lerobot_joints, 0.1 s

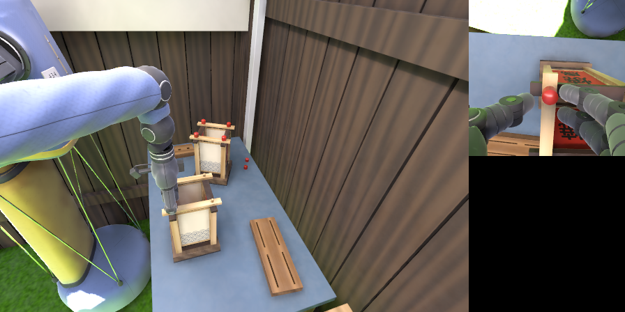R joints 120 74 -123 133 -81 3 52, 512 -439 1082, 0 2 -100, -9 100 2, 29, tips 0 -27 176, 15 25 178, -15 25 178. Torso joints 824. Base. Camera 574 -945 1626, 19 78 -60, 98 -21 5
{"j1.pos": 119.6, "j2.pos": 74.2, "j3.pos": -122.6, "j4.pos": 133.2, "j5.pos": -81.0, "j6.pos": 3.1, "j7.pos": 52.2, "grip.pos": 19, "thumb_x.pos": 0.0, "thumb_y.pos": -26.6, "thumb_z.pos": 176.2, "index_x.pos": 15.2, "index_y.pos": 24.7, "index_z.pos": 178.2, "middle_x.pos": -15.2, "middle_y.pos": 24.7, "middle_z.pos": 178.1, "t1.pos": 823.9, "forward.pos": 0.0, "left.pos": 0.0, "turn_left.pos": 0.0}

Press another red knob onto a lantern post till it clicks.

{"j1.pos": 121.9, "j2.pos": 71.8, "j3.pos": -121.0, "j4.pos": 133.0, "j5.pos": -82.4, "j6.pos": 7.0, "j7.pos": 53.7, "grip.pos": 21, "thumb_x.pos": 0.0, "thumb_y.pos": -28.3, "thumb_z.pos": 176.1, "index_x.pos": 15.2, "index_y.pos": 26.5, "index_z.pos": 178.2, "middle_x.pos": -15.2, "middle_y.pos": 26.5, "middle_z.pos": 178.0, "t1.pos": 823.8, "forward.pos": 0.0, "left.pos": 0.0, "turn_left.pos": 0.0}
